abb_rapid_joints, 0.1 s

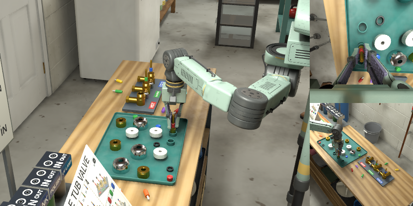R joints -84 98 82 129 -101 -91 32, 573 115 59, 0 0 -100, 98 21 0, 12. Torso joints 560. Camera 205 1430 869, 28 -84 -47, -95 -32 1
MoveAbsJ [-84.0,97.7,82.0,129.4,-101.0,-91.3,31.8], vmax, fine, tool0;
g_MoveTo 11.9;
Set_torso [559.6];

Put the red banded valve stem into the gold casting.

MoveAbsJ [-82.1,100.1,77.5,126.8,-105.6,-93.9,31.5], vmax, fine, tool0;
g_MoveTo 8.3;
